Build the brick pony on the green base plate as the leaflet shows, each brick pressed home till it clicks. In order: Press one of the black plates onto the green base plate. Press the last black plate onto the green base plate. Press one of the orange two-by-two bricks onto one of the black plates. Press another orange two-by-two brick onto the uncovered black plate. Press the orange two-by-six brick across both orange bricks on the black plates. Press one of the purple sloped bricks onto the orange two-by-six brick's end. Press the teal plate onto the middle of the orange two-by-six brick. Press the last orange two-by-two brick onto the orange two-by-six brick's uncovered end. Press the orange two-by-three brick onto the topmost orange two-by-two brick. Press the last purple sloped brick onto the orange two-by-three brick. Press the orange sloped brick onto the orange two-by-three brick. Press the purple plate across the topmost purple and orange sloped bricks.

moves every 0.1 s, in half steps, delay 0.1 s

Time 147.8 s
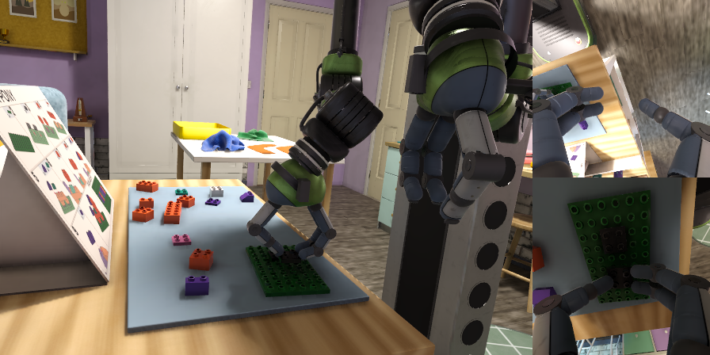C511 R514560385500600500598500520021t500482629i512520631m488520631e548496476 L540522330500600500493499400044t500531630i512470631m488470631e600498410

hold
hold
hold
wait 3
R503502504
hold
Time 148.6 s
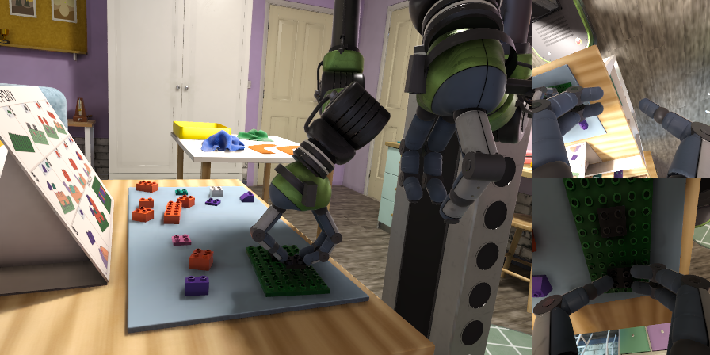C511 R515560382500600500597500522021t500482629i512520631m488520631e548495473 L540522330500600500493500400044t500531630i512470631m488470631e600498410

R505502503
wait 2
R501512504
R497522507500498500500
R497526507
R499524504
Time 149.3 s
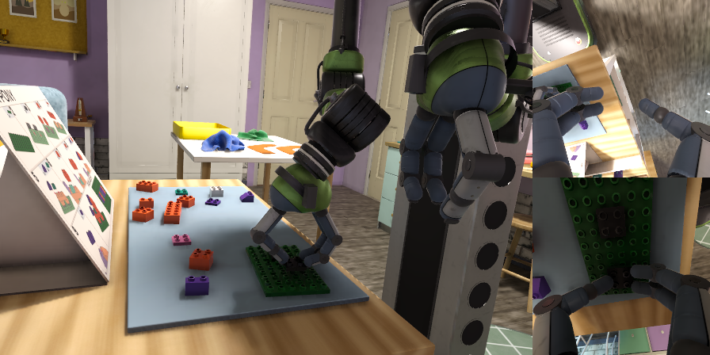C511 R515561382500600500597500523021t500482629i512520631m488520631e548495473 L540522330500600500493499400044t500531630i512470631m488470631e600498410

R501522504
R502520502
R503522504
R503526504
R503526504
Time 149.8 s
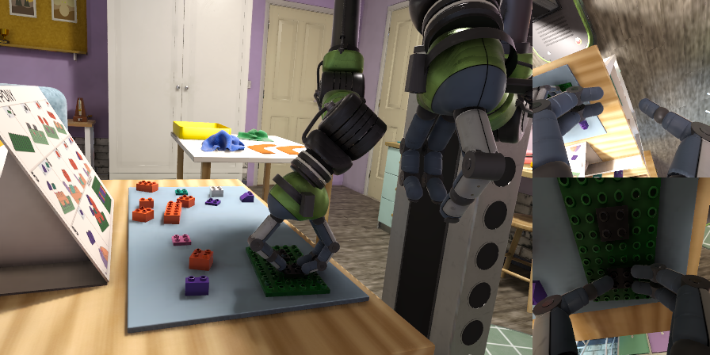C511 R515564382500600500597500523021t500482628i512520631m488520631e548495473 L540522331500600499493499400044t500531630i512470631m488470631e600498410

hold
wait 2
R503514504
R503504504
R503498504
R501494504
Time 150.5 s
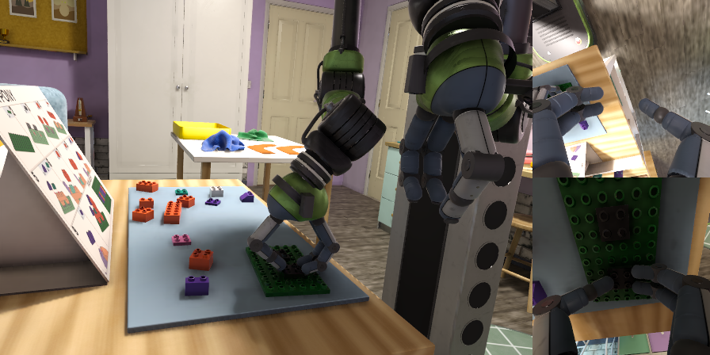C511 R514564382500600500597500523021t500482627i512521630m488521630e548495472 L540522331500600499493499400044t500531630i512470631m488470631e600498410

R501494504
hold
hold
hold
hold
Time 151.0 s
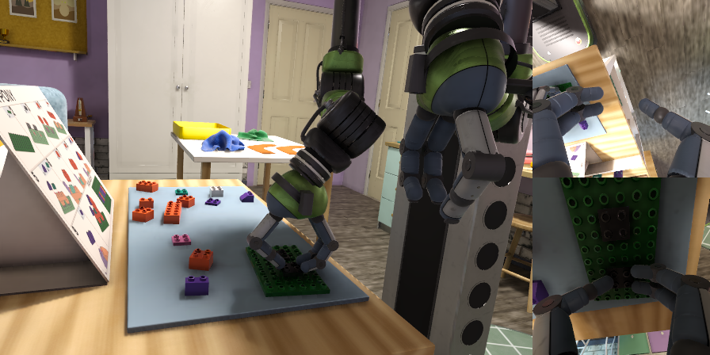C511 R514563382500600500597500523021t500482628i512520631m488520631e548495473 L540522331500600499493499400044t500531630i512470631m488470631e600498410

R502500502
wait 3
R504502501
R502504502
R502506502
R502508502
R502512502
R502516502
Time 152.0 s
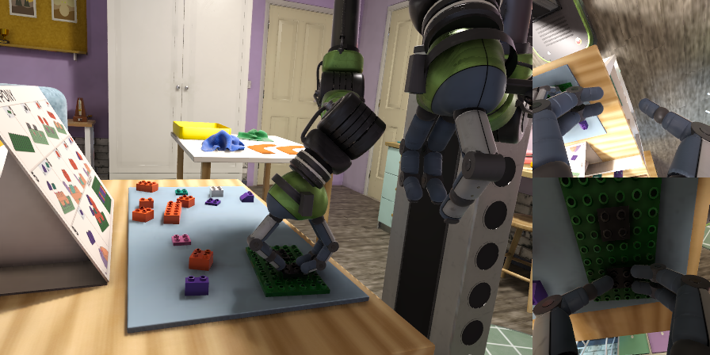C511 R514563382500600500597500523021t500482628i512520631m488520631e548495473 L540522331500600500493500400044t500531630i512470631m488470631e600498410

R503522504
R503524504
R503524504
hold
hold
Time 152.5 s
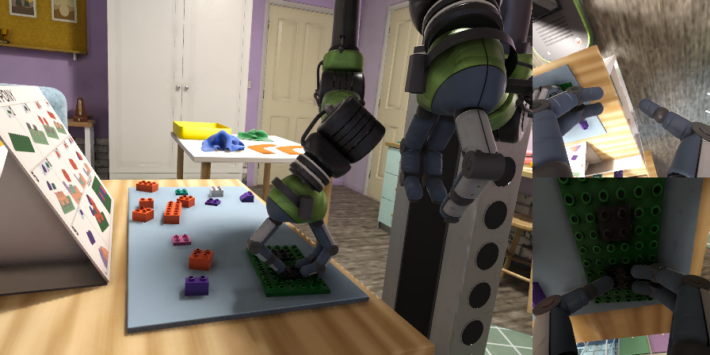C511 R514565382500600500597500523021t500482628i512520630m488520630e548495472 L540522331500600499493499400044t500531630i512470631m488470631e600498410

hold
R505510503
R505502503t500503499i500496499m500496499
R505500503t500501500i500499500m500499500
Rt500499500i500501500m500501500
R503500504t500498500i500502500m500502500
Rt500496500i500504500m500504500
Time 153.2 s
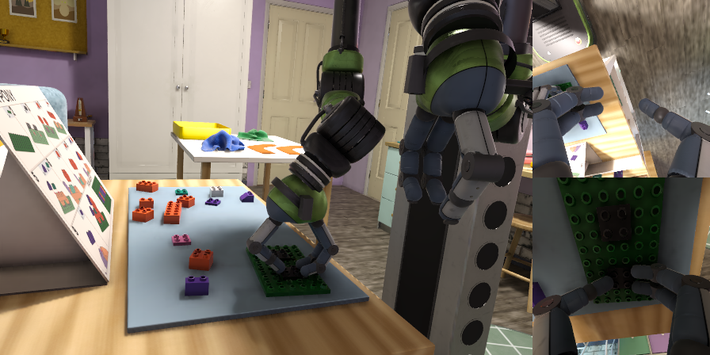C511 R514565382500600500597500523021t500482628i512520630m488520630e548495472 L540522330500600500493500400044t500531630i512470631m488470631e600499410

Rt500495500i500505500m500505500
Rt500493501i500505500m500505500
Rt500494501
hold
Rt500497501
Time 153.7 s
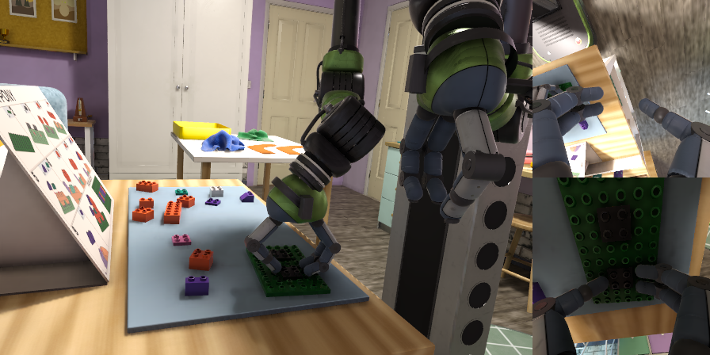C511 R514564382500600500597500523034t500475628i512526631m488526630e548495472 L540522330500600500493499400044t500531630i512470631m488470631e600498410

hold
Rt500498502
Rt500498502
Rt500498502
Rt500497501
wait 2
R503498504t500495501i500503500m500503500 L497506507
R501490504t500495501 L490510514
R496480513500502500500t500497500 L476518528
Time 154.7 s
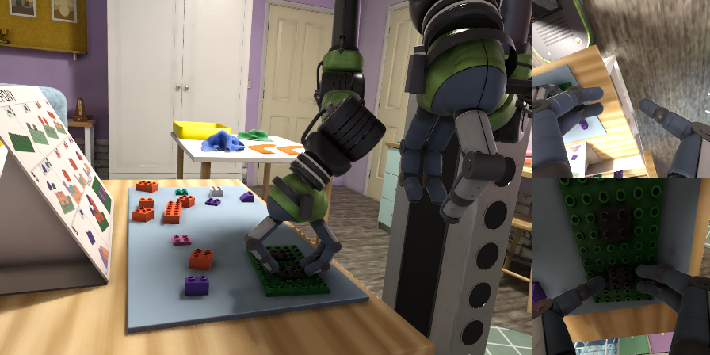C511 R514564382500600500597500523039t500471630i512527631m488527631e548495472 L540522331500600499493499400044t500531630i512470631m488470631e600498410

R488470524500504500500t500500499 L461526543
R475468545500508500500t500502499 L443536560
R459470568500512500500 L427544575
R442478591500516500500 L419548584
R429486611500518500500 L414552589
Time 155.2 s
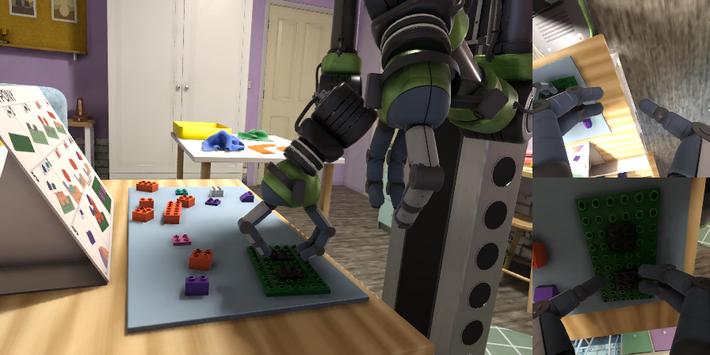C511 R511559387500600500598500520044t500469629i512530631m488529631e548496477 L532526338500600499493499400044t500531630i512470631m488470631e602498409

R421492623500522500500 L410554592502500500500
R418496629500522500500 L410554592
R416498632500522500500 L408554592
R416498632502522502500 L410554592
R416498632502522502500 L408554592
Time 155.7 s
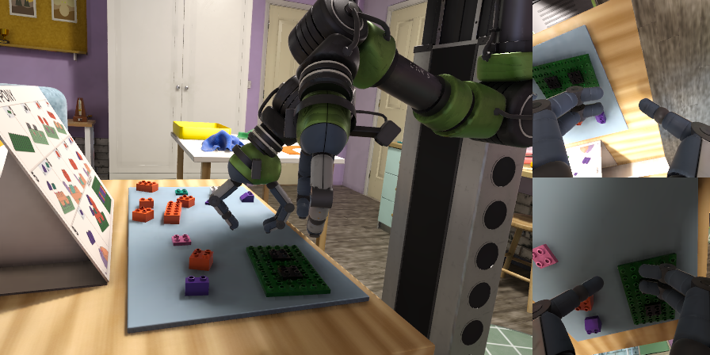C511 R496557409501600500600499507043t500469629i512530631m488529631e549499493 L515536355501600500493500400044t500531630i512470631m488470631e600499402

R416498632500522502500 L410554594
R416498632500522502500 L410552592
R418500631500522502500 L410552592
R418500631500522502500 L410552592
R418498631500524502500 L413550587
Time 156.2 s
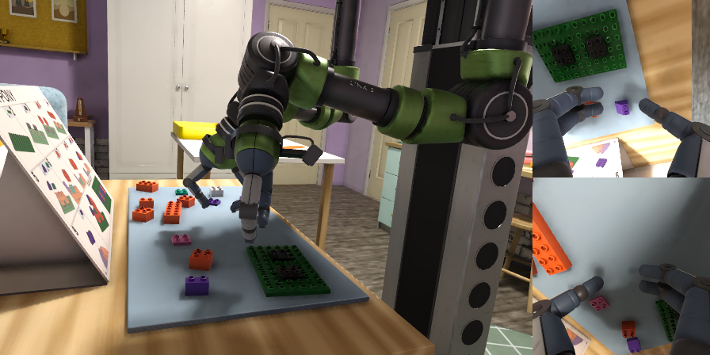C511 R480556434500600500600499492043t500469629i512530631m488529631e553500504 L497546372501600500493500400044t500531630i512470631m488470631e588500398

R418498629502524500500 L422546580
R420498627502522502500 L434538568
R428500613502520500500 L452530551
R439500597500516502500 L469520534
R455500572500512502500 L485512519
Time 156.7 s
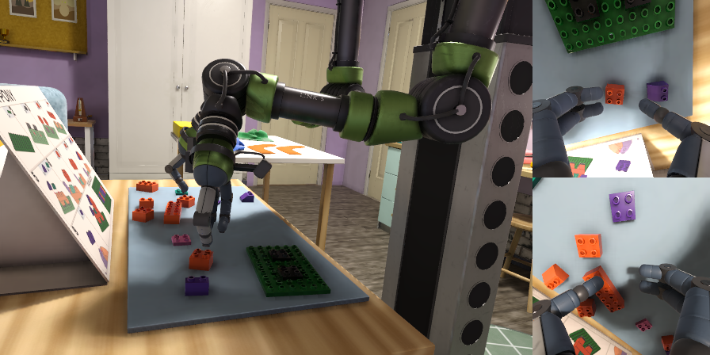C511 R464556458501600500598499478043t500469629i512530631m488529631e556500505 L482554386501600500493500400044t500531630i512470631m488470631e574498400

R470500550500508502500
R485500529 L501502504
hold
hold
hold
